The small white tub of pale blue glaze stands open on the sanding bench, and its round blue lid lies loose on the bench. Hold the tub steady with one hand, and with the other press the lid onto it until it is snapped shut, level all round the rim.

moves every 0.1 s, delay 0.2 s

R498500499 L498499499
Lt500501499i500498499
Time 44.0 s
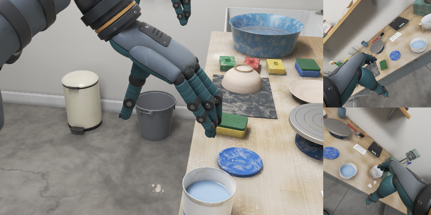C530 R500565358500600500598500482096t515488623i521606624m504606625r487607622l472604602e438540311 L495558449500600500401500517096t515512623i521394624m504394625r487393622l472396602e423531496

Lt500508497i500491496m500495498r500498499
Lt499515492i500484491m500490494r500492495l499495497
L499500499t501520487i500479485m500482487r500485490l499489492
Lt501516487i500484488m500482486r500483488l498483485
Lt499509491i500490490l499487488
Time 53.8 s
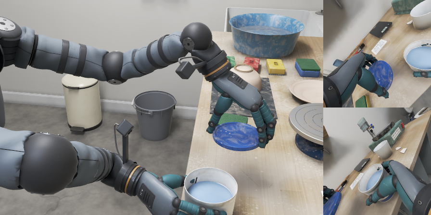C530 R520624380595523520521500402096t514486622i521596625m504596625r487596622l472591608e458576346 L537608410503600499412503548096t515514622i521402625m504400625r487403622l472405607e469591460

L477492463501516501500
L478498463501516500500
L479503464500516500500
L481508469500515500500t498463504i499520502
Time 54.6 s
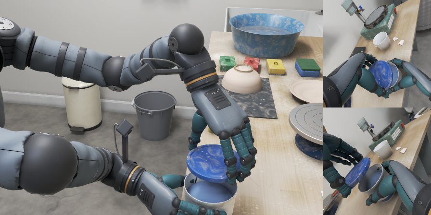C530 R520624380595523520521500402095t514487623i521596625m504596625r487596622l472591608e458576346 L521605381502600499445501583096t515515622i521402625m504400625r487403622l472405607e471590446

hold
Ri499488501m500495500r500496501
hold
L499501500
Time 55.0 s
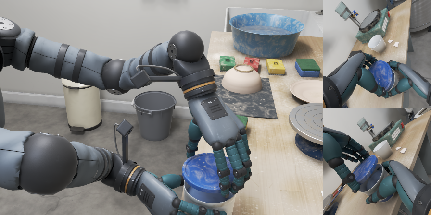C530 R520624380595523520521500402092t515489623i521596625m504596625r488596621l472591608e458576346 L519607378502600499450501587096t515515622i521402626m504400625r487403622l472405607e471591445

L499507501
Ri500489501r500498500 L499514501501500500500
L499514500
L499512500
L499510500
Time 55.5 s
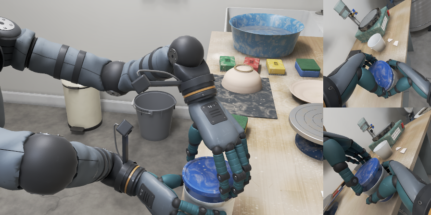C530 R520624380595523520521500402092t515489623i520596625m504596625r488596622l472591608e458576346 L519610379502600500450501586096t515515622i521402626m504400625r487403622l472405607e471593445

L498507500
hold
hold
L499504500
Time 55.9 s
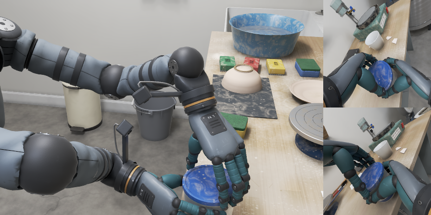C530 R520624380595523520521500402092t515489623i521596625m504596625r487596622l472591608e458576346 L519614379502600500450501586096t515515622i521402626m504400625r487403622l472405607e470595446

L499507500t500464505
L499510500
L499513500
L499514500
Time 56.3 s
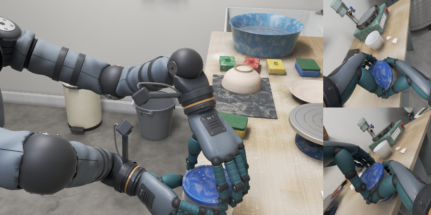C530 R520623380595523520521500402092t515489623i521596625m504596625r487596622l472591608e458576346 L519615379502600500450502586096t514515622i521402626m504400625r488403622l472405607e469595446

L499514501t501459505i499518502m500510501r500505500
L499514501
hold
L499509501
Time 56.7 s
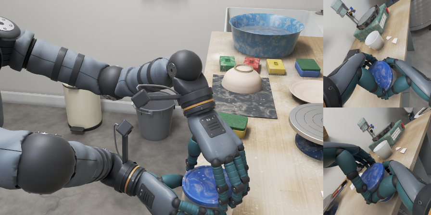C530 R520623380595523520521500402092t515489623i521596625m504596625r487596622l472591608e458576346 L519615378503600499450502586096t514517621i521403626m504401624r488404622l472405607e469596446

L499505501
L499501500
L499497500501500501500
L499496500
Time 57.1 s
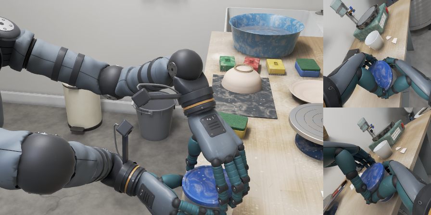C530 R520624380595523520521500402092t515489623i521596625m504596625r487596622l472591608e458576346 L519615379502600500450501587096t515515622i522402626m504400625r487404621l472405607e469595446

L498496500
Rt499514503i500488501r501497500 L498496500
L498496500
hold
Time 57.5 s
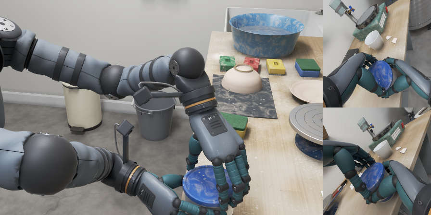C530 R521624380595523520521500402092t515489623i521596625m504596625r487596622l472591608e458576346 L519614379501600501450500587096t515514622i522402626m504399625r487403621l472405607e470595445

hold
Rt499510503i500492501m500497500l501498501 L499498499t499472505i499515502m500509501r501505501
Rt500503501i500497500m500499500r500499500l500499500 L499499499t500491502i500505501m500503500r500502500
R497500500t501501500i500501500m500501500r500501500l500501500 Lt500501500i500499500m500499500r500499500
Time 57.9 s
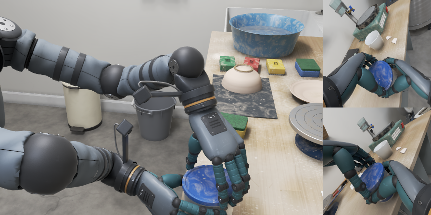C530 R520623380595523520521500402092t515489623i521595625m504596625r488596621l472591608e458576346 L519614379501600501450500587096t516514622i522402626m504400625r487403621l472405607e470595445

Rt501501500i500501500m500501500r500501500 L498500500t500501499i500498500m500498500r500498500l500499499
Rt500500499i500501500m500502500r500502500l500502500 Lt499501499i500498500m500497500r500497500l500498499
R497499499t500498498i500502500m500502500r500503500l500502499 L498499500t499502499i500498500m500497500r500497500l500497499
R492499498t500494497i500506500m500507500r500507500l500506497 L498492500t500504497i500494498m500493499r500493500l500494497
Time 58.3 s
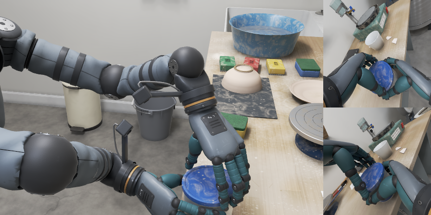C530 R520624380595523520521500402096t515487622i521598625m504597625r488597621l472593608e458576346 L519614379502600500450501587096t516518621i522400626m504398625r487402621l472404607e470595445

R485499497t500489494i500518494m500516495r500517495l500510495 L498483501t500508495i500486493m500487494r500483495l501489494
R477499495t500487493i500516492m500517493l499517491 L496473505t499507495i499485492m500488494l500485490
R471497493t499492495i500510494r500512495l499519488 L493466510t499503498i500487493r500490495e506482505
R469495493t500498498 L490466515t500499500i500492494e505482510
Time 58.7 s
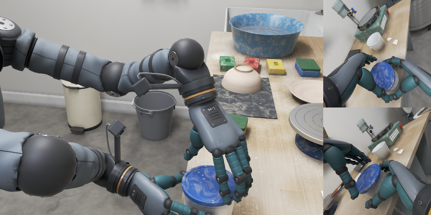C530 R515623379595523520521500402096t515478618i521611622m504610623r488610619l473597606e458576345 L519609379502600500450500587096t516524617i522392623m504387622r487389619l473396602e470593445

R471494494t500503501 L488471518t500498501i500494496
R478495496t501503502e501492502 L489479517i500499498l500499499
R485496497t503502502l499502498e501491505 L492487512t501500501i500501500
R493497498t501501501e501493502 L495494506t500501500
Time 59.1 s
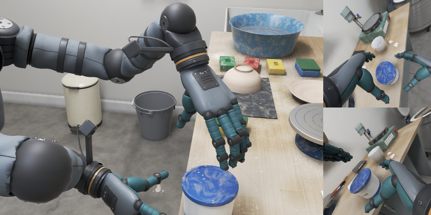C530 R503621376595523520521500402096t515475615i521617617m504617619r488618615l473613596e458575342 L515595386502600500450501587096t515523617i521381617m503383619r487383615l472386595e472586449

R497499499t499501500 L497499501t500500499
hold
Rt499500500
hold
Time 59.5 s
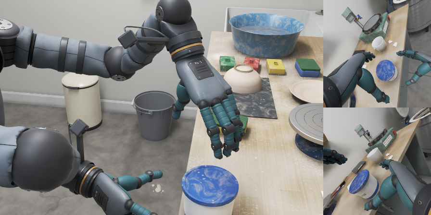C530 R500620376595523520521500402096t516477617i521617617m504617619r488618615l473612597e458572343 L514593388502600500450500587096t515523617i521383618m503383619r487383615l472387596e472585452

Lt500500501
hold
R498500499
hold
hold
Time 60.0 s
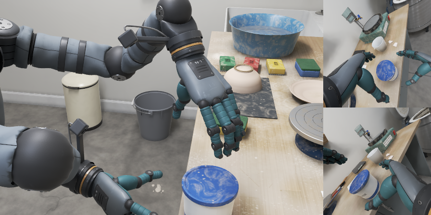C530 R500620376595523520521500402096t515477617i521617617m504617619r488618615l473612597e458572343 L514593388502600501450500587096t515523617i521383618m503383619r487383615l472387596e472585452

hold
hold
hold
hold
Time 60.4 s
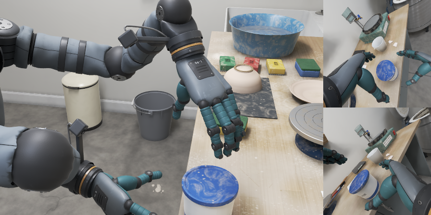C530 R500621376595523520521500402096t515477617i521617617m504617619r488618615l473612597e458572343 L514593388502600501450500587096t515523617i521383618m503383619r487383615l472387596e472585452

hold
hold
hold
hold
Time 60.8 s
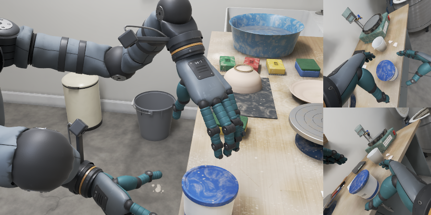C530 R500621376595523520521500402096t515477617i521617617m504617619r488618615l473612597e458572343 L514593388502600501450500587096t515523617i521383618m503383619r487383615l472387596e472585452

done
